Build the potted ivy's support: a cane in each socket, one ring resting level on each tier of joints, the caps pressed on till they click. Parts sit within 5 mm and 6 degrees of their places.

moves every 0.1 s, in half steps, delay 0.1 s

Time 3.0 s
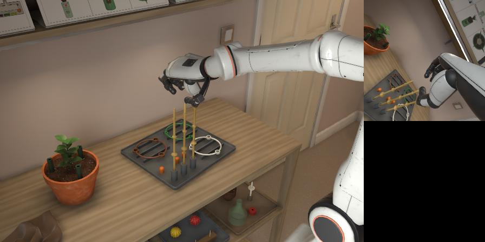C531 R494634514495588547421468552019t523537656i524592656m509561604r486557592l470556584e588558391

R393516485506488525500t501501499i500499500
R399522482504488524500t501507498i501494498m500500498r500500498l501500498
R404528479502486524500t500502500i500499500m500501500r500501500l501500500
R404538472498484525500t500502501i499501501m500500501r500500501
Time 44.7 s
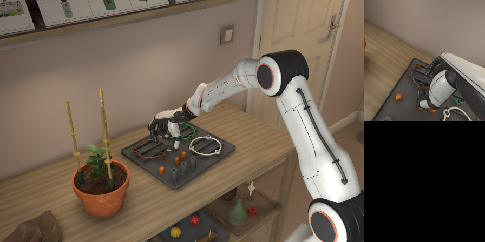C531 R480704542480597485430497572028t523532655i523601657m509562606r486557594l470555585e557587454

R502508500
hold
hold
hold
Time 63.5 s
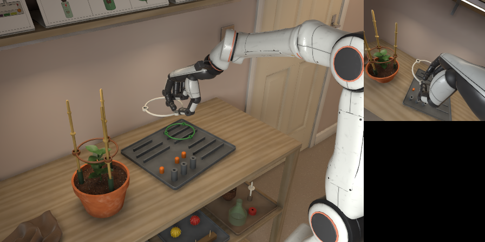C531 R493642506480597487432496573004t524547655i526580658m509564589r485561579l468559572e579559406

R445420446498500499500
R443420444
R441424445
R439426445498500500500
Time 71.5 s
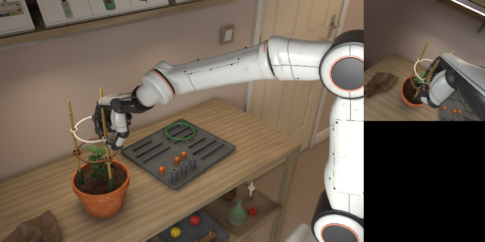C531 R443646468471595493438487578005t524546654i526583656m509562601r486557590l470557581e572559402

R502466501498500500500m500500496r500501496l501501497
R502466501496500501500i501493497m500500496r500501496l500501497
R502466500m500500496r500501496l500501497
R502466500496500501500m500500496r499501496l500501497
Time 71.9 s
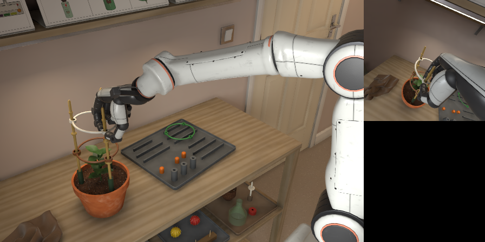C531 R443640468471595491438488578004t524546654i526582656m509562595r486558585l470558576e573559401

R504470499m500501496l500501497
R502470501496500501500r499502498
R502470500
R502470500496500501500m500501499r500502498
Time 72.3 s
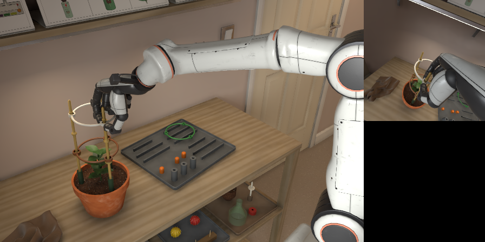C531 R443633468470595489439490578005t525546654i526582656m509563590r486559581l469559573e574559401

R504470499
R504470501496500501500
R502466501496500501500
R502464501496500501500
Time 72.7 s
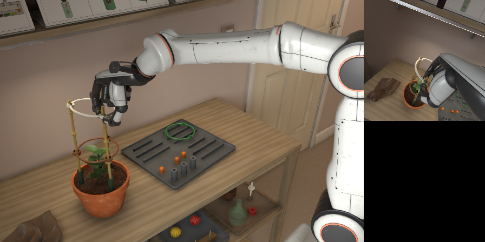C531 R443627468470594486439491578005t525546654i526582656m509564589r486560580l469559572e575559401

R502464501496500501500
R501466504494496501500
R500470506494492501500
R500480508496490501500
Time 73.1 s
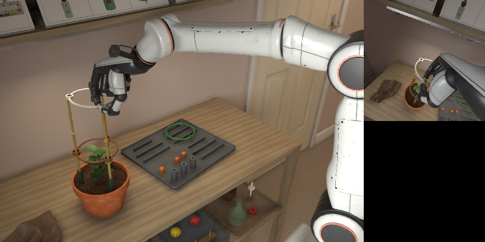C531 R443619468469594483438494578005t525546654i526582656m509564589r486560579l469559572e575559401

R502486508498492500500
R501492506499496502500
hold
hold
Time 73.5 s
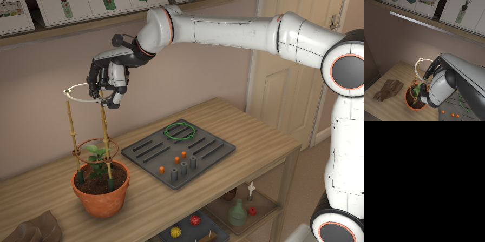C531 R443616469470593479434495575005t525546654i526582656m509564589r486560579l469559572e573559403

hold
R501498498509494496500
R501502496516490490500
R501508496513494493500
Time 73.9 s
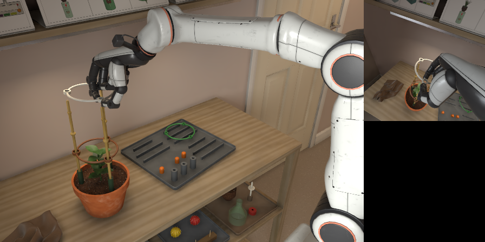C531 R443616470471594481432494573005t525546654i526582656m509564589r486560579l469559572e573559403

R503514497505498497500
R504510501
hold
hold
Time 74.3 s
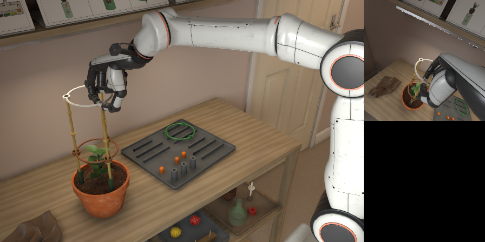C531 R443619469475596486430492571005t525546654i526582656m509564589r486560579l469559572e573559403

R504498499
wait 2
R502502500
R502510500
R502516500
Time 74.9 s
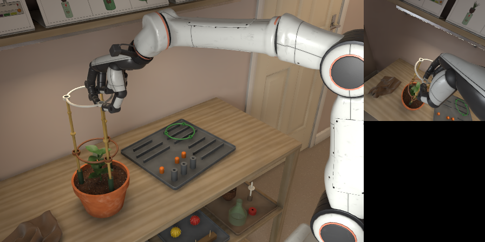C531 R443620469475596486430492571005t525546654i526582656m509564589r486560579l469559572e573559403

R504520499
R504522499
R504526499
R504534499
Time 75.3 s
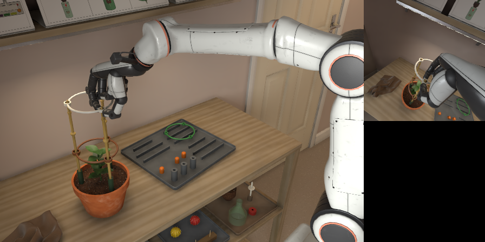C531 R443625469475596486430492571005t525546654i526582656m509564589r486560579l469559572e572559403

R502544500
R504552501
R504554499
R504552499
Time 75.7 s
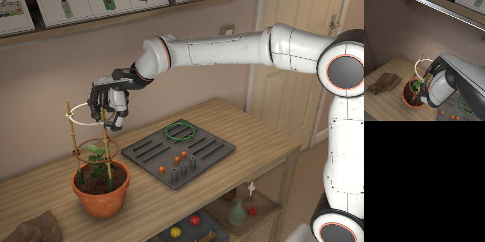C531 R443635469475596485430492571005t525546654i526582656m509564589r486560579l469559572e571560403

R502548500
R502540501
R504532499
R504522499
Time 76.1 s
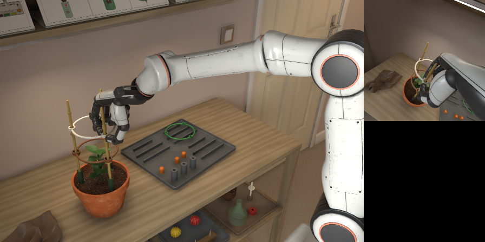C531 R443645469475596485430493571005t525546654i526582656m509564589r486560579l469559572e569560405

hold
hold
R504498499
hold
hold
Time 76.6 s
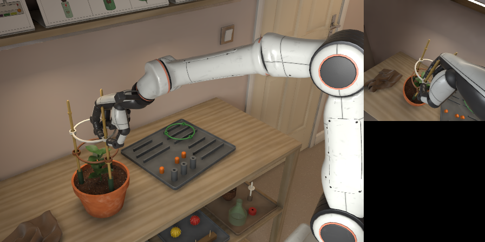C531 R443648469475596486430492571005t525546654i526582656m509564589r486560579l469559572e569560405

Rt500505498i501494497
Rt500502499i500498499
Rt500499500i500501500
Rt500499500
Rt500498500i500502500
Rt500498500i500502500
Rt500494500i499507500m500499502r500499502l500499502
Rt499490502i498512500m500499508r500496504
Rt500493501m500497510r500498508l501497507
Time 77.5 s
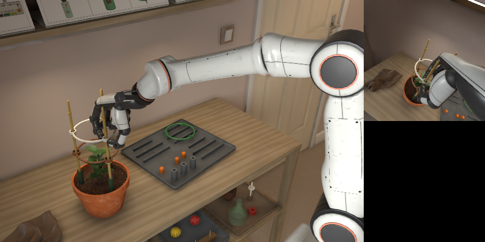C531 R443648469475596486430492571011t524543654i525587657m509564590r486560580l469559573e569560405

Rt499497500m499498510r500499506l501498505
Rt500501499m499500508r500500504l501497505
Rr500500503l501498504
R502494501m500501503r500500503
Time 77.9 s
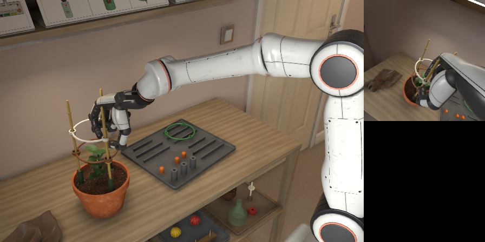C531 R443648469475596486430492571022t524536655i524597657m509561602r486557588l469556579e569560405

R507482502r500500503l501500503
R512466505m500500501r500500503
R514448507r500500503l500501502
R516438508
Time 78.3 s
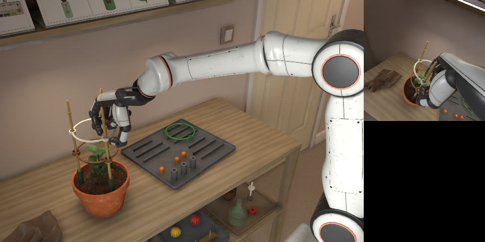C531 R444644470475596486430492571021t524537655i524597657m509562605r486557591l470554583e570560404

R525448510l500501501
R538470513
R561494522
R582518531501500498500
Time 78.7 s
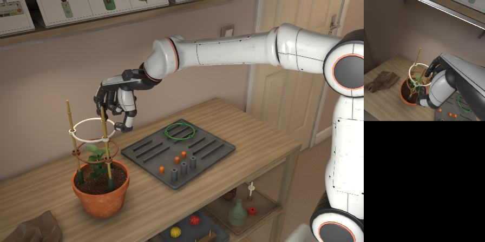C531 R449634472475596486430492571021t524537655i524597657m509562605r486557593l470555584e575559402

R584536549
R573544562501502498500
R562552575503502495500
R554552577
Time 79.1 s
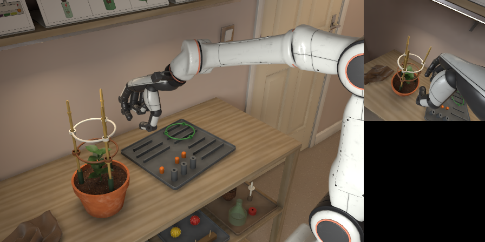C531 R466641482475596487430492571021t524537655i524597657m509562605r486557593l470555584e580558400

R550554582501500496500
R546554583503500497500
R544554584
R542556586503502497500
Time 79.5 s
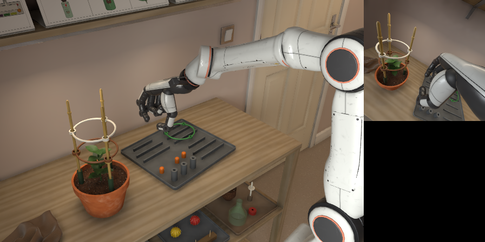C531 R476652500478597488430493571021t524537655i524597657m509562605r486557593l470555584e575560409

R540554587503502497500
R537554583503502497500
R537554583
R537554583504502499500
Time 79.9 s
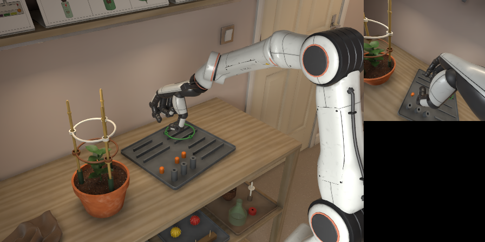C531 R485665519480597489430493571021t524537655i524597657m509562605r486557593l470555584e570564423

R537554583506502499500
R538554585
R538554585504502499500
R538554585505502497500
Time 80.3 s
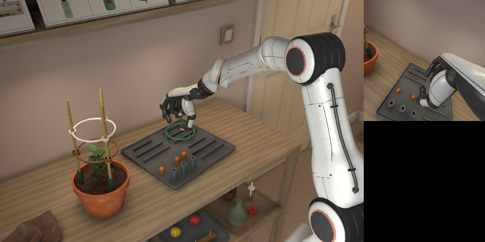C531 R493677538481598491430493571021t524537655i524597657m509562605r486557593l470555584e567572438

R538552585
R535552584
R538554585506502499500
R535556584
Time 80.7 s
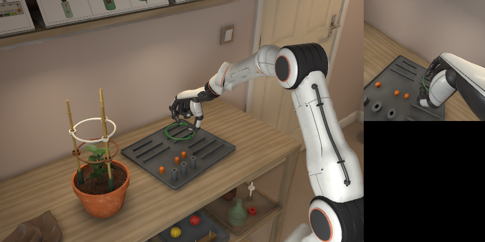C531 R502689557483598492430494571021t524537655i524597657m509562605r486557593l470555584e567583454

R530556571
R525556558504502499500
R512546532
R503532512
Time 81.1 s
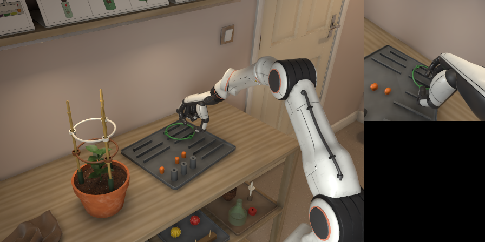C531 R509702573484598493430494571021t524537655i524597657m509562605r486557593l470555584e568598466

R498514500
R497500497504500499500
R499496496
hold
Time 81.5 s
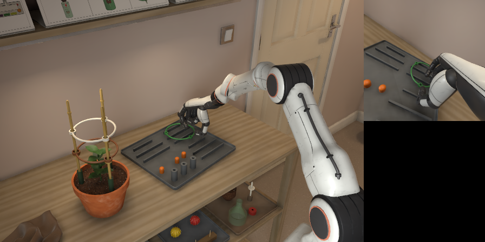C531 R510707575484599494430493571021t524537655i524597657m509562605r486557593l470555584e568601468

hold
R500498498
R497498497
hold
R497498497
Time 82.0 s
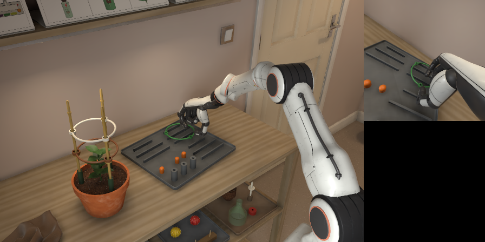C531 R509707575484599495430493571021t524537655i524597657m509562605r486557593l470555584e568601468

hold
hold
hold
R504508499t501505500i501495500
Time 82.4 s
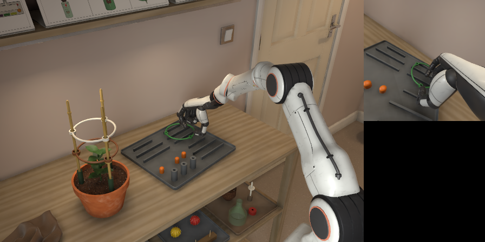C531 R509707575484599495430493571021t524537655i524597657m509562605r486557593l470555584e568601468

R506520499500498500500
R504526499i501495500
R501522498t500502500i500495500
R500516498i500495500
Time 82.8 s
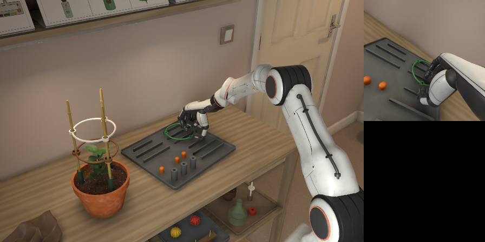C531 R510712575485599494430493571014t525541655i525592657m509562605r486557593l470555584e568603469

R500510498t500501500i501494500
Rt500503500i501494500
R501500498t500503500i501494500
Rt499504500i500494500
